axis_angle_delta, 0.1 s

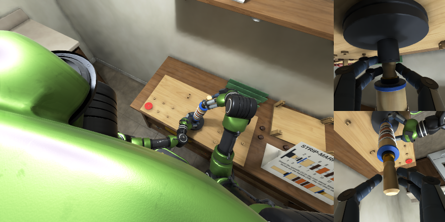R 462 -7 365, 15 50 -85, -95 32 2, 29, tips 0 -23 144, 12 23 146, -12 23 146. L 461 3 83, 80 -37 -47, 49 85 17, 25, tips 0 19 144, 12 -28 146, -12 -17 145. Base. Camera 83 28 931, 35 20 -91, 50 -87 0

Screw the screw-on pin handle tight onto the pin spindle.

right position: 0.3 0.1 0.3; rotation: 0.03 -0.02 1.00 37.5; gripper: 1.8; thumb: 0.0 0.3 0.1; index: 0.0 -0.4 0.1; middle: 0.0 -0.4 0.1
left position: 0.0 0.0 0.0; rotation: -0.25 -0.93 -0.26 0.1; gripper: 1.0; thumb: 0.0 -2.4 -1.0; index: 0.0 2.2 -0.7; middle: 0.0 2.7 -1.4
base: 0.0 0.0 0.0
